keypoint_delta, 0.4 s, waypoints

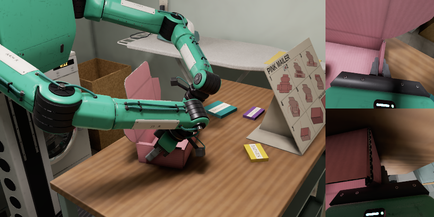R -64 600 895, -63 75 21, -32 0 -95, 9. L 10 598 1102, -57 80 20, 32 -1 95, 9. Base. Camera 633, -2 44 90, 100 5 0

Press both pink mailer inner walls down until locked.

R497520500492494497495494506 L506530498478482502481481511 B500500500
